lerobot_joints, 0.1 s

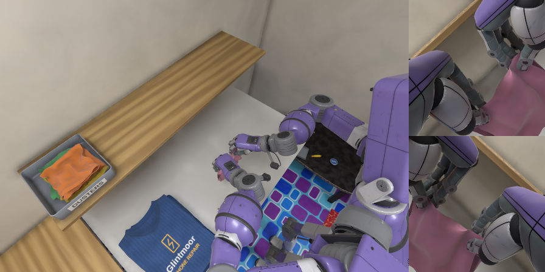R joints 96 32 -78 127 26 -84 69, 493 10 1035, 31 7 -95, 89 32 32, 0, tips 19 45 121, 22 61 126, 3 57 126, -12 51 121. L joints 128 54 -113 134 31 -58 82, 492 100 1035, 31 -6 -95, -89 33 -31, 0, tips 17 -33 123, 21 -48 125, 4 -47 125, -12 -47 122. Torso joints 451. Base. Camera 304 435 1826, 36 -42 -83, -76 -65 0
{"right_j1.pos": 95.8, "right_j2.pos": 32.4, "right_j3.pos": -77.5, "right_j4.pos": 127.2, "right_j5.pos": 26.4, "right_j6.pos": -83.8, "right_j7.pos": 69.2, "right_grip.pos": 0, "right_thumb_x.pos": 18.6, "right_thumb_y.pos": 44.8, "right_thumb_z.pos": 121.4, "right_index_x.pos": 22.4, "right_index_y.pos": 60.8, "right_index_z.pos": 126.3, "right_middle_x.pos": 3.1, "right_middle_y.pos": 57.3, "right_middle_z.pos": 125.9, "right_ring_x.pos": -12.4, "right_ring_y.pos": 51.1, "right_ring_z.pos": 121.5, "left_j1.pos": 128.4, "left_j2.pos": 54.1, "left_j3.pos": -113.0, "left_j4.pos": 134.1, "left_j5.pos": 30.9, "left_j6.pos": -58.1, "left_j7.pos": 81.9, "left_grip.pos": 0, "left_thumb_x.pos": 16.5, "left_thumb_y.pos": -33.5, "left_thumb_z.pos": 123.5, "left_index_x.pos": 21.2, "left_index_y.pos": -48.3, "left_index_z.pos": 125.0, "left_middle_x.pos": 4.0, "left_middle_y.pos": -46.7, "left_middle_z.pos": 125.1, "left_ring_x.pos": -12.5, "left_ring_y.pos": -46.5, "left_ring_z.pos": 121.5, "t1.pos": 451.0, "forward.pos": 0.0, "left.pos": 0.0, "turn_left.pos": 0.0}

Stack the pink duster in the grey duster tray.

{"right_j1.pos": 100.5, "right_j2.pos": 27.2, "right_j3.pos": -75.4, "right_j4.pos": 125.4, "right_j5.pos": 28.4, "right_j6.pos": -88.2, "right_j7.pos": 68.7, "right_grip.pos": 0, "right_thumb_x.pos": 20.7, "right_thumb_y.pos": 77.2, "right_thumb_z.pos": 101.1, "right_index_x.pos": 18.9, "right_index_y.pos": 31.9, "right_index_z.pos": 112.2, "right_middle_x.pos": 4.7, "right_middle_y.pos": 43.5, "right_middle_z.pos": 119.0, "right_ring_x.pos": -12.4, "right_ring_y.pos": 51.1, "right_ring_z.pos": 121.5, "left_j1.pos": 134.6, "left_j2.pos": 59.3, "left_j3.pos": -112.3, "left_j4.pos": 134.8, "left_j5.pos": 36.3, "left_j6.pos": -55.7, "left_j7.pos": 76.3, "left_grip.pos": 0, "left_thumb_x.pos": 21.3, "left_thumb_y.pos": -74.8, "left_thumb_z.pos": 100.5, "left_index_x.pos": 17.4, "left_index_y.pos": -22.2, "left_index_z.pos": 110.2, "left_middle_x.pos": 5.2, "left_middle_y.pos": -34.6, "left_middle_z.pos": 117.7, "left_ring_x.pos": -12.5, "left_ring_y.pos": -46.5, "left_ring_z.pos": 121.5, "t1.pos": 450.5, "forward.pos": 0.1, "left.pos": -0.2, "turn_left.pos": 0.0}
